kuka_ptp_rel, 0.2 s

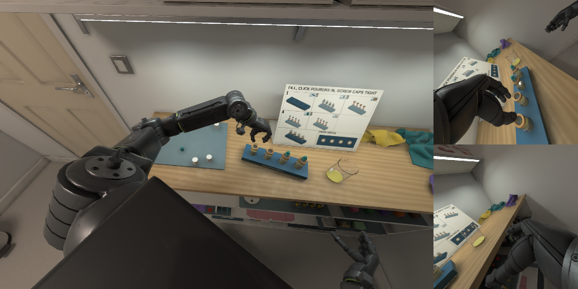R joints -35 28 -2 121 -42 -21 147, 411 -272 919, 77 54 -34, 57 -82 -1, 81, tips 13 -10 103, 18 89 104, 4 90 105, -11 90 102, -24 88 86. L joints 44 44 -45 108 66 -65 -6, 520 125 1018, 5 -7 -100, -61 79 -9, 28, tips 12 -19 105, 20 -59 106, 5 -59 106, -8 -34 54, -18 -33 50. Torso joints 811. Base. Head 36 52. Camera 113 44 1474, 50 36 -79, 59 -81 0

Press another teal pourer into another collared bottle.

L: PTP_REL {A1 -0.12, A2 0.23, A3 0.09, A4 0.08, A5 0.16, A6 0.08, A7 -0.13}
L: GRIP(28.0)
